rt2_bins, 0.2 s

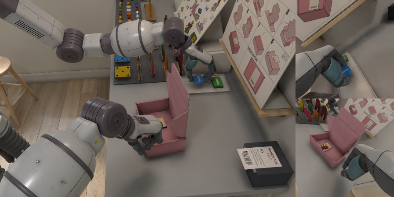R 564 -171 112, 0 0 -100, 89 46 0, 0, tips 21 45 154, 24 72 155, 8 54 93. L 826 236 51, 2 0 -100, -100 5 -1, 43, tips 22 -25 153, 30 -88 155, 6 -89 154. Base. Camera 554 -675 775, 3 74 -67, 100 -7 -2

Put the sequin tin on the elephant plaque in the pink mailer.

0 128 128 128 128 128 128 254 128 128 128 128 128 128 128 128 128 106 125 141 128 127 123 194 128 128 128 128 128 128 128 128 128 128 128 128
